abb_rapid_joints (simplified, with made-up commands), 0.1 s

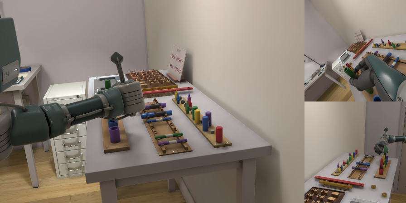R joints 51 56 -60 100 145 -61 -2, 424 -49 928, -70 66 -26, 69 72 0, 6, tips 16 31 124, 16 59 126, 7 45 62, -10 43 56, -22 42 51. Torso joints 597. Base. Camera 526 -985 1177, 3 95 -30, 100 -5 -7
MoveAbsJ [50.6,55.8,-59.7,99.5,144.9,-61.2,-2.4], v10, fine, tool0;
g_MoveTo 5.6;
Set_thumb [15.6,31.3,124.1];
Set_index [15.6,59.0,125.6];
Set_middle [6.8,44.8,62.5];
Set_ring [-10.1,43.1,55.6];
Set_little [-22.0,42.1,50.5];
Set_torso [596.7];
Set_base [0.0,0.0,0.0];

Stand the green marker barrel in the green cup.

MoveAbsJ [50.8,55.7,-59.9,99.5,144.6,-61.2,-2.1], v10, fine, tool0;
g_MoveTo 0.0;
Set_thumb [16.9,42.4,121.0];
Set_index [16.9,49.5,122.5];
Set_middle [6.8,44.9,62.4];
Set_ring [-10.4,42.5,55.7];
Set_little [-21.5,41.6,50.9];
Set_base [0.0,0.2,0.0];
